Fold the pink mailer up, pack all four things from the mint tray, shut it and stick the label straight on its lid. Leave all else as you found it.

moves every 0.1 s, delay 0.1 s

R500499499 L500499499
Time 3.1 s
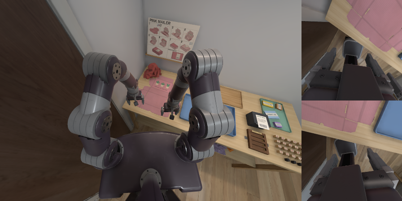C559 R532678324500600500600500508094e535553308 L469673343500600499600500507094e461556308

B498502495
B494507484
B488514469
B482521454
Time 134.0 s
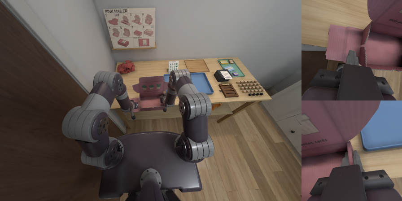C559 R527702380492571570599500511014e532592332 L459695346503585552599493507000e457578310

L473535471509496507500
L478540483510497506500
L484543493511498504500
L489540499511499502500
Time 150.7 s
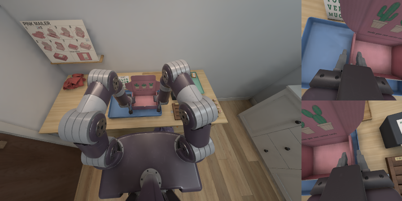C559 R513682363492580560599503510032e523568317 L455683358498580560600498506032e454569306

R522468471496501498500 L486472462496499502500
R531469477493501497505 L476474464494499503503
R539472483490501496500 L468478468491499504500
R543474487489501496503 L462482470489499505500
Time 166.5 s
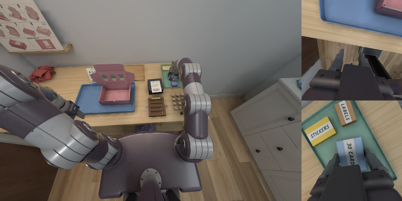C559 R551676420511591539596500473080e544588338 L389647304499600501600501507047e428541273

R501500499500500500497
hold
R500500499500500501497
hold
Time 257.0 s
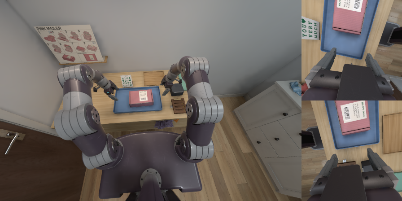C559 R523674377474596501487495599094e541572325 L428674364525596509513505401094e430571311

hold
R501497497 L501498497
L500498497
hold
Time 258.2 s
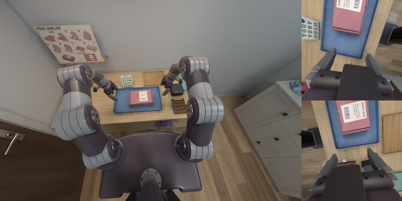C559 R523674377474596501487495599094e541572325 L428674363525596508513505401094e430571311

hold
hold
hold
hold
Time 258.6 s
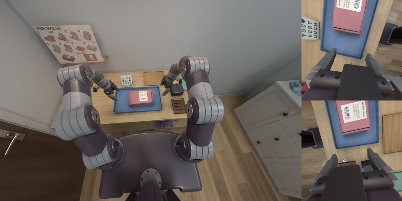C559 R523674377474596501487495599094e541572325 L428674363525596508513505401094e430571311

done
